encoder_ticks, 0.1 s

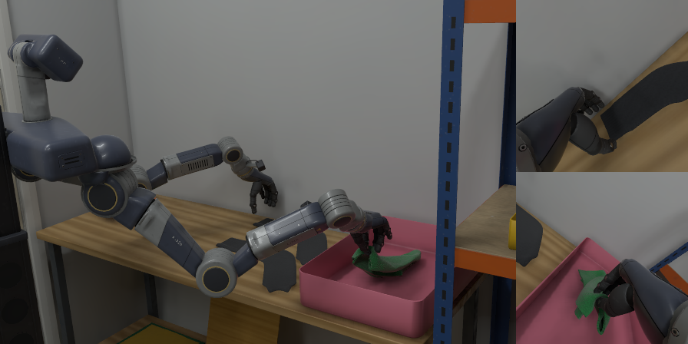R joints 48 52 -5 61 48 -76 -50, 598 -518 907, 33 6 -94, 93 17 33, 2, tips 9 35 124, 21 50 125, 1 53 127, -13 47 122, -28 88 110. L joints -17 70 -18 30 0 -66 29, 725 -11 868, 0 0 -100, -100 -2 0, 64, tips 15 -7 125, 21 -86 125, 4 -86 126, -13 -86 122, -28 -89 109. Torso joints 508. Base. Camera -558 -1392 1522, 65 71 -28, 73 -69 -5
2598,2645,1988,2744,2594,1180,1484,2,9,35,124,21,50,125,1,53,127,-13,47,122,-28,88,110,1859,2850,1838,2391,2049,1296,2383,64,15,-7,125,21,-86,125,4,-86,126,-13,-86,122,-28,-89,109,508,0,0,2048

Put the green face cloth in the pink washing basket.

2627,2611,1970,2765,2561,1138,1479,0,20,74,104,18,28,115,5,39,119,-12,48,122,-27,88,110,1859,2850,1838,2391,2049,1296,2383,64,15,-7,125,21,-86,125,4,-86,126,-13,-86,122,-28,-89,109,508,0,0,2048
